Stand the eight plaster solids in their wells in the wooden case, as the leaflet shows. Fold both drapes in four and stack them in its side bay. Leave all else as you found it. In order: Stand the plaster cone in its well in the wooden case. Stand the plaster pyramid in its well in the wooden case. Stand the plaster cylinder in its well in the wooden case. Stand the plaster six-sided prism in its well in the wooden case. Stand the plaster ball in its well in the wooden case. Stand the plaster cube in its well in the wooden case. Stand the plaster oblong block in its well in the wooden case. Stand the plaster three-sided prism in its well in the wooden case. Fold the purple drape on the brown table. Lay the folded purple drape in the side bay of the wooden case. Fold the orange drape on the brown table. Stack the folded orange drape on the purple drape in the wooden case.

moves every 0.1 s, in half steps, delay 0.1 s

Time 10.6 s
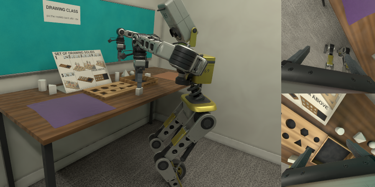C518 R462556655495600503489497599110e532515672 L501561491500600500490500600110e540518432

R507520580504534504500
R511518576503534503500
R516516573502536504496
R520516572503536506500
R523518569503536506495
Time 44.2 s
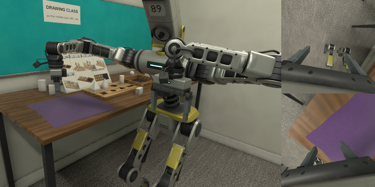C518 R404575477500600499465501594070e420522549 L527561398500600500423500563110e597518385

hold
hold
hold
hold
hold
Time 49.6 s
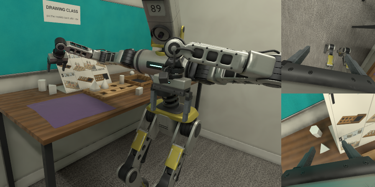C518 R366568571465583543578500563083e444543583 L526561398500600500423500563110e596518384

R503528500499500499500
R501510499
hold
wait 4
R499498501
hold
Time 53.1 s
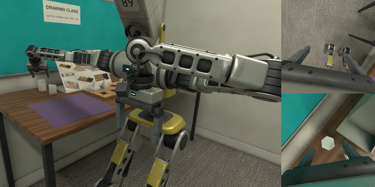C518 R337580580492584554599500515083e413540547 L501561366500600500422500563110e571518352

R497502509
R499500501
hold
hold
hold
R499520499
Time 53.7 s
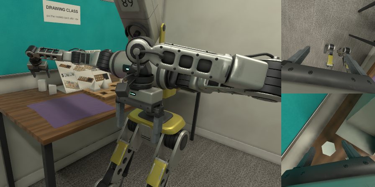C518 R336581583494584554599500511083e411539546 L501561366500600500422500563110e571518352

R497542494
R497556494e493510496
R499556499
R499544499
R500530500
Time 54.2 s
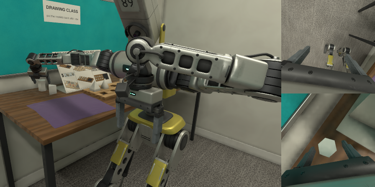C518 R336593583494583555599500511083e411541545 L501561366500600500422500563110e571518352

R500516500
R500506500
hold
R500500500500500500460
R500500500500500500460
R500500500500500500460
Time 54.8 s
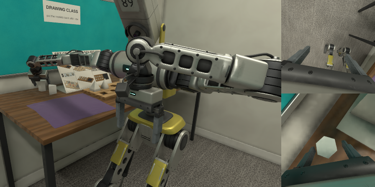C518 R336596582494584554599500511083e410541545 L501561366500600500422500563110e571518352

R500500500500500500460
R500500500499500499490
R500500500499502499490
R501494499500500500490
R501470499
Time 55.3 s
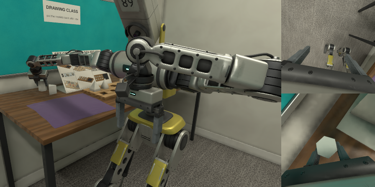C518 R336596582494584554599500510046e410540544 L501561366500600500422500563110e571518352

R503448494
R509452467500492500500
R515466440501480499500
R519478424503472500500
R519486416500466500500e537524524
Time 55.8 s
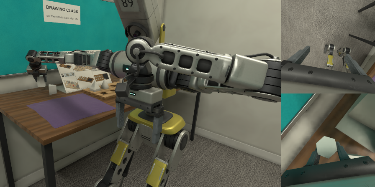C518 R338586575490584554598500518046e415542549 L501561366500600500422500563110e571518352

R521492407499462499500e533518520
R524494402499462499500e529514516
R525494400500462500500
R524494399500462500500
R524494396499462499500
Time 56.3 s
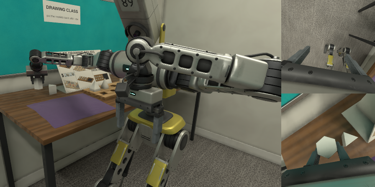C518 R344583551472583548587500550046e424546554 L501561366500600500422500563110e571518352

R525494395499462499500
R527492396499462499500
R527492396499462499500e490504493
R525492397500462500500
R524494396500462500500
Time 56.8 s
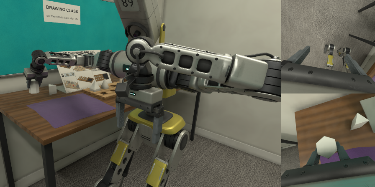C518 R351581523458584535564500577046e424546555 L501561366500600500422500563110e571518352

R527494396499462499500
R527492396499462499500
R528492397500462500500
R528492397500462500500
R528492397500462500500
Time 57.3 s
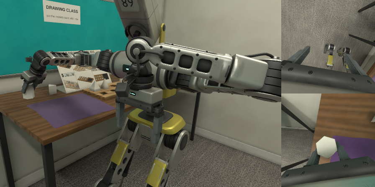C518 R358579495448583518532500595046e416542550 L501561366500600500422500563110e571518352

R528492397500462500500
R531492397500462500500
R534490400499462499500
R537490403499462499500
R541490404500462500500
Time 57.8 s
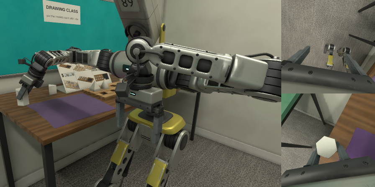C518 R366577467445584498497500600046e405536539 L501561366500600500422500563110e571518352

R545492405500462500500
R548492408500462500500e469472443
R548490411500462500500e470470444
R551490414500462500500e474470440
R557492416499464499500
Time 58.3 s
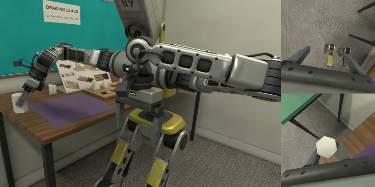C518 R379575441449584480462499592046e395528524 L501561366500600500422500563110e571518352

R561490418499464499500
R564490420500462500500
R566492419500462500500
R567492420499462501500e491476428
R567490420499462499500e495476429
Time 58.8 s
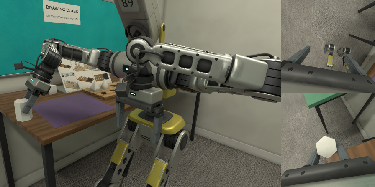C518 R395573418460584463432499573046e390522505 L501561366500600500422500563110e571518352

R566490422499462499500e499478431
R567492423500462500500
R567490423499462501500
R567490423500462500500
R567492423499462499500e515492426
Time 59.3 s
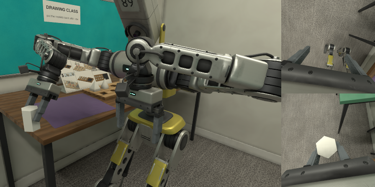C518 R414570397475584451411499545046e390517485 L501561366500600500422500563110e571518352

R564490426499464499500e516490433
R551492443499472499500e515494449
R536494462499480501500
R518496481499490501500
R505498494
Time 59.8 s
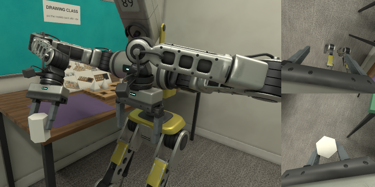C518 R429569380490584446401500517046e394515468 L501561366500600500422500563110e571518352

hold
hold
hold
hold
B495500494
B486500484
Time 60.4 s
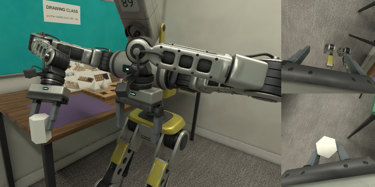C518 R430569379491584446401500516046e394515468 L501561366500600500422500563110e571518352

B476501473
L500498503 B467501463
B459502453
R500498503 B451502445
R500498503 B445503437
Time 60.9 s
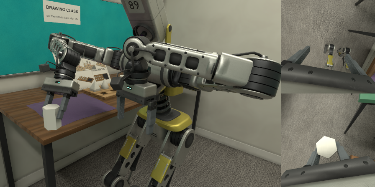C518 R430569403484584448404500529046e404515492 L499561381500600500431500573110e567518357

R500498503 B440504431
L499500501 B436504426
B433505423
B432505422
B432505422
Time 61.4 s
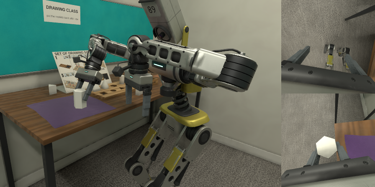C518 R441569453470584454416500554046e439515543 L501561412500600500454500589110e560518370

B434505424
B437505427
B441504433
B447503439
L501500499 B454502446
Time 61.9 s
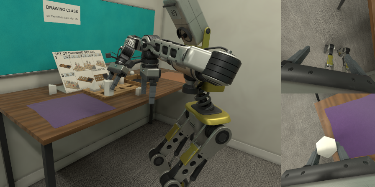C518 R466568496459584464434500575046e490515585 L512561441500600500480500598110e557518384

B461501455
B470501465
R500500497 B479501476
L497502497 B488500487
R497500497
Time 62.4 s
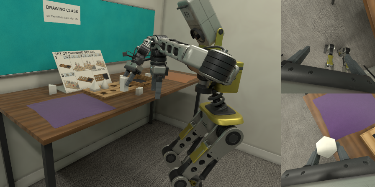C518 R482568515454584470445500583046e522515601 L521561454500600500494500600110e557518393

hold
hold
L501500499
hold
hold
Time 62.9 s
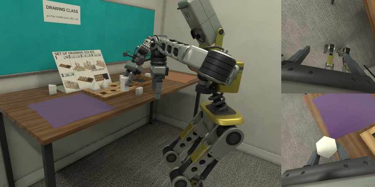C518 R482568515454584470445500584046e523515601 L521561454500600500494500600110e558518393

hold
B501500498
B506500490
B514500478
B522499466
R497500503 B529499456
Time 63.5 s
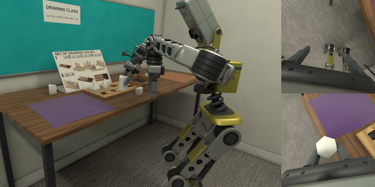C518 R479568520453584472449499586046e523515604 L514561457500600500498500600110e551518394

L497500503 B534498446
B539498438
B543497431
B546497427
R501500501 B548497424
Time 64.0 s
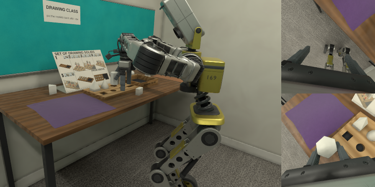C518 R463568550448584484470500595046e525515619 L483561480500600500521500598110e508518409

R501500501 B548497423
B548496424
B546497428
B542497433
B537498439
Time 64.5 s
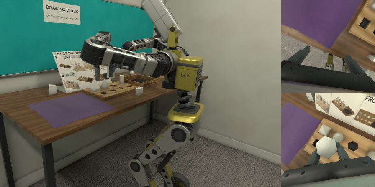C518 R453569590445584499498500600046e533515639 L453561518500600500548500588110e456518442

B532498448
B526499458
B520499469
R500498497 B512500480
L501500496 B505500492
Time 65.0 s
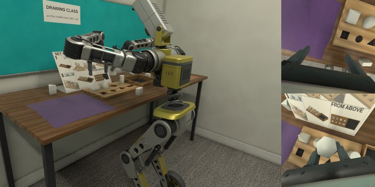C518 R453569614446584508514500599046e541515651 L441561543500600500562500579110e429518471

R500498497
R500498497
hold
hold
R503524503
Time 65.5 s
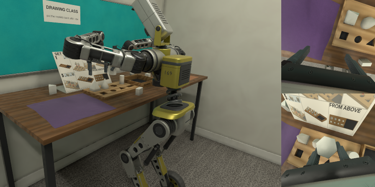C518 R453568614446584509515500599046e541515651 L441561543500600500562500578110e428518473

R506550505
R507568507500502500500
R507570507499502501500
R506560505
R503544503e494520500
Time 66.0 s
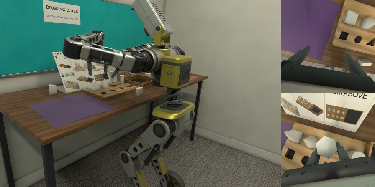C518 R455584616446584509516500599046e541523653 L441561543500600500562500578110e428518473

R501524501e496504499
Re499500499
R500498500
hold
hold
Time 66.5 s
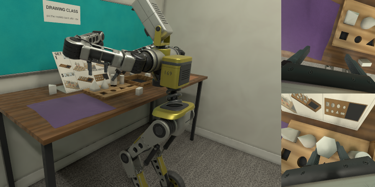C518 R455588616446584509516500599046e541525653 L441561543500600500562500578110e428518473

hold
R501506499499502499500
R501514499500502497500
R500518500
R500518500
R500518500
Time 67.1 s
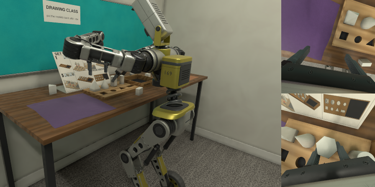C518 R455591616447584509517500599046e540526653 L441561543500600500562500578110e428518473

R500518500
hold
R501502499
hold
R500500500
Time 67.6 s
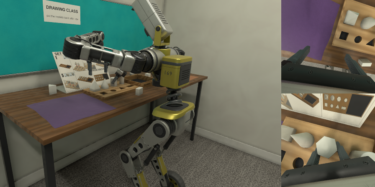C518 R455594616447584509517500599046e540528653 L441561543500600500562500578110e428518473

R500502500500500500512
hold
R500500500
hold
R500494500
